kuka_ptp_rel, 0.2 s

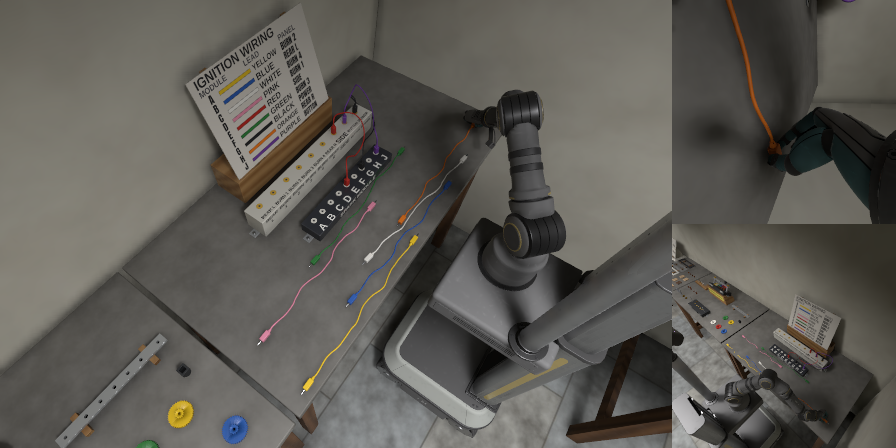R joints 40 50 -28 96 -63 -33 12, 367 -479 873, 0 -58 -81, 100 1 0, 3, tips 13 27 104, 13 49 105, 6 37 62. Torso joints 579. Base. Camera 149 630 1873, 31 -43 -85, -81 -59 1

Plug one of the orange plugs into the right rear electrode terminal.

GRIP(0.0)
SET_thumb({thumb_x 2.0, thumb_y 15.8, thumb_z -7.3})
SET_index({index_x 2.9, index_y -13.9, index_z -8.3})
SET_middle({middle_x 0.0, middle_y 0.0, middle_z -2.0})
